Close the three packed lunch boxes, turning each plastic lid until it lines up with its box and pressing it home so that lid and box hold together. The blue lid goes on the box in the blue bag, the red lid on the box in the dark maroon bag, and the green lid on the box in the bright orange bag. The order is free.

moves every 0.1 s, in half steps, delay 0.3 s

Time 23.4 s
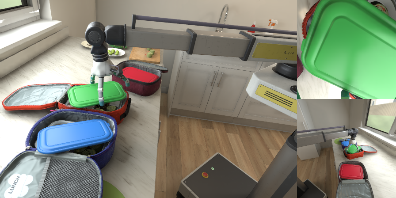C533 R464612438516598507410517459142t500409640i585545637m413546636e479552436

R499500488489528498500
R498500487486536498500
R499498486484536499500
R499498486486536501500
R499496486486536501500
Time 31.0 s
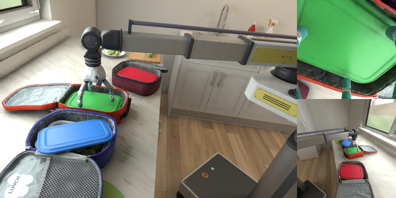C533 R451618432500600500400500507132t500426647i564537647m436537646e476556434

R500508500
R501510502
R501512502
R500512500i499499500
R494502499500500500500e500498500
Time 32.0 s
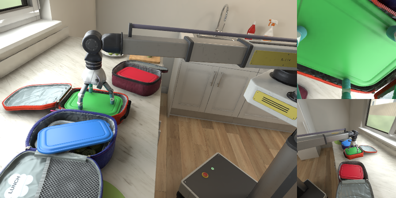C533 R451620431499600499400499507133t500425647i565537646m435536646e477559435

R498486501m501500501e496484501
R498468501e496468501
R500452500i500501500m501501500e496456501
R502442499e497452500
R500442500e497452500
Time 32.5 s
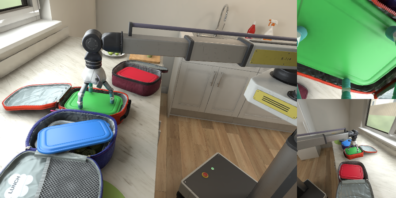C533 R451619431499600499400499507132t500426647i564536647m435537647e477558435

R500446500e497454500
R501456502e498456501
R500474500e500476500
hold
hold
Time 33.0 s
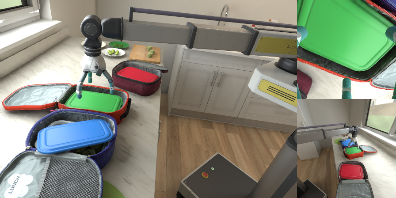C533 R451606431499600499400500507132t500426647i564537647m436537647e476546435

hold
hold
hold
R501510502e500510500
R501526502e500526500
R500542500e500540500
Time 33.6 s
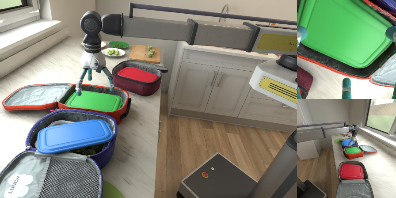C533 R451604431499600499400500507132t500426647i564537647m436537647e476543435

R500550500e499546498
R500550500e499548498
R500544500e499544498
R500528500e497528500
hold
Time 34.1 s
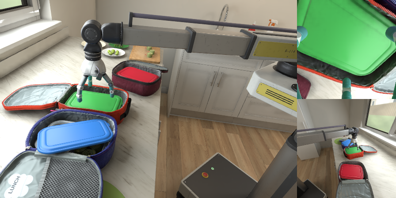C533 R451613431499600499400500507132t500426647i564537647m436537647e476550435

hold
hold
hold
hold
hold
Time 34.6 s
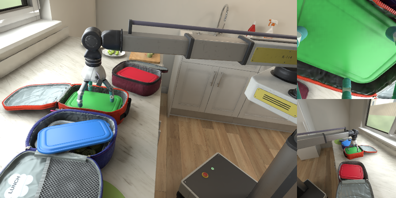C533 R451617431499600499400500507132t500426647i564537647m436537647e476556435

R500502500
R500504500
R500506500
R500506500
R500508500
R500508500
R500510500
R500510500
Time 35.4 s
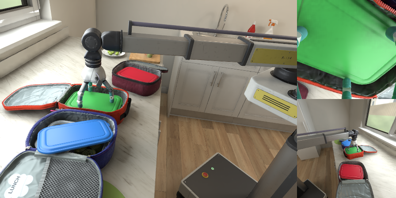C533 R451619431499600499400500507132t500426647i564537647m436537647e476557435

R500512500m500499500
R497504500t500499500i500499500e500500500
hold
Ri501498501m500498501
Rm500499501
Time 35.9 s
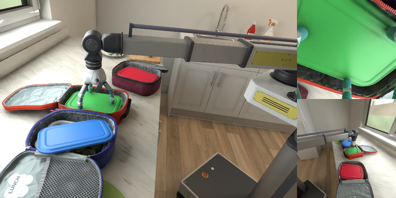C533 R452620431500600500400500507133t500427647i564538646m436539646e476559434

R497502500t500499500
hold
R497504500
R497506500i501499500
R497508500
R497510500
Ri501498500m500498501
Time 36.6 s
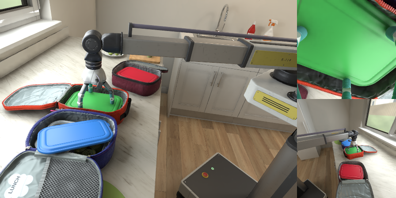C533 R451620431499600500400499507132t500426647i564537647m436537647e476559434

R493508500500500500500t500499500
Rm500497501
Ri501497501
R494508499499500498500
hold
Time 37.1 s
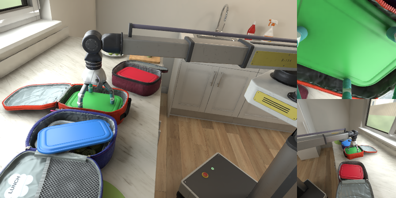C533 R451620431500600500400500507133t500426646i564538646m436538646e476560434

Rt500501501
R494502499
R493508500i500498502m501497501
R494508499500500500500t500502501
hold
Rt500502501
hold
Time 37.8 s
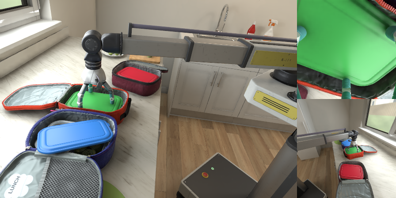C533 R451620431499600500400499507133t500425646i564536646m436536646e476559434

Rt500503501
R492508499m501497502
hold
Ri499498501
Rt500504502m502497502
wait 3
Rt500505501m502496501
Ri499497500
R492504499
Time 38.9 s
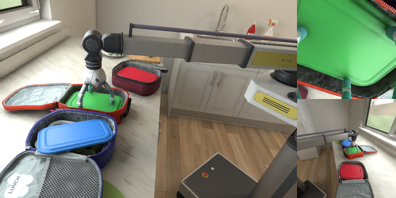C533 R451620431499600500400499507133t500425646i564537647m436537647e476560434

R492490499i499497501e500482500
R493470500t500506502e501466502
R498448501i499500501m502499501e498454501
R503436500t500498500i500502500m500502500e501450502
R500440500t500496499m499503499e500452500
R499448498e500452500
R503460500e501462502
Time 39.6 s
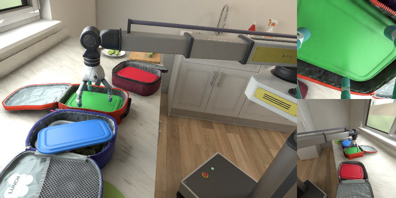C533 R450615431499600500400499507126t500431648i563535647m438534648e476554434

hold
hold
hold
hold
R519498476496492498500
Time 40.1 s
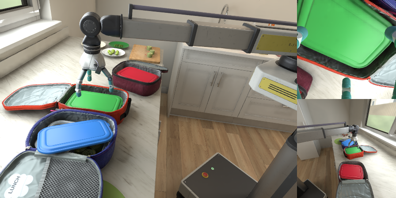C533 R451605431499600500400499507130t500427647i563536647m437536647e476543434

R539498449494484495500t500496500i504502500m497502500
R552498435492478493500t500493500i507504500m494504500
R552498435492478493500t500490499i509505499m491505499
R550500436491480492500t500490497i509505497m491505497
R550498436493480490500t500490495i509505495m491505495
